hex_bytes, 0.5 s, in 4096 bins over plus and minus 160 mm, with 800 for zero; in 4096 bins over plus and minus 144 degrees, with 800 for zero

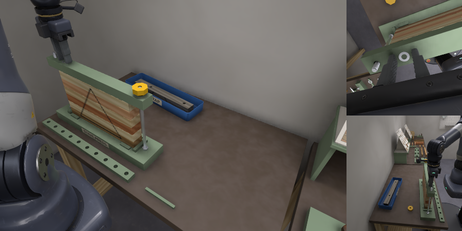R -346 303 670, 1 100 1, 81 0 -59, 30. Base. Camera 1363, 1 62 78, 100 -2 0

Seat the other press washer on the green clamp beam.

8007FB81B800800800BA6800800800
